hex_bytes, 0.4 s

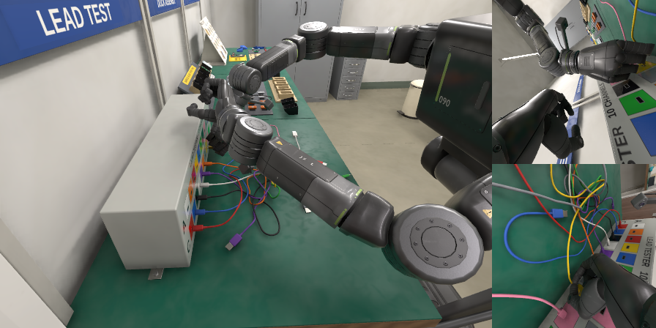R -101 401 674, -57 78 27, 3 35 -93, 0, tips 17 40 107, 19 51 108, 7 45 62, -10 43 55, -22 42 50. L -128 217 589, -91 -2 42, -42 22 -88, 10, tips 17 -29 106, 17 -65 108, 6 -43 75, -10 -40 66, -21 -39 60. Base. Camera 431, -1 56 83, 100 2 0

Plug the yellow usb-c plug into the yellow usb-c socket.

7D480980E7DB80081BFFF81D86C77781D7A2777800800800800800800800800800800800800800800800E5D800800800800800800800800800800800800800800800800800800
